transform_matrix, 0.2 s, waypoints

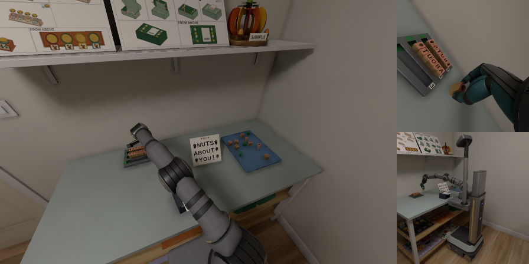R 681 182 107, 0 -17 -98, 100 1 0, 10, tips 13 24 104, 13 56 105, 5 38 53. Base. Camera 21 131 676, 74 -28 -61, -36 -93 0
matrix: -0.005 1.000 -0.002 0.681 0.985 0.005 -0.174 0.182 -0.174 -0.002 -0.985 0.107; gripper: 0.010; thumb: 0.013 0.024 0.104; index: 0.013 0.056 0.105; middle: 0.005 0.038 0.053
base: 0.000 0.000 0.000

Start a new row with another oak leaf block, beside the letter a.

matrix: -0.005 1.000 -0.002 0.681 0.985 0.005 -0.173 0.181 -0.173 -0.002 -0.985 0.107; gripper: 0.000; thumb: 0.014 0.033 0.102; index: 0.014 0.047 0.103
base: 0.000 0.036 0.002
